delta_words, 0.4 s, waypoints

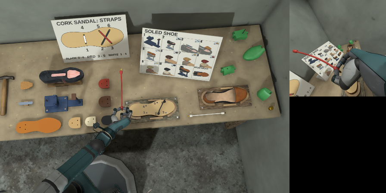R -107 1249 309, -3 37 93, 100 0 3, 1, tips 18 34 106, 19 56 108, 6 45 63. Base. Camera 1482, 0 96 28, 100 0 0

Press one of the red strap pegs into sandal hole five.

R left 1 up 1 tipaway 0 close 1t501509497i502490494m500500500
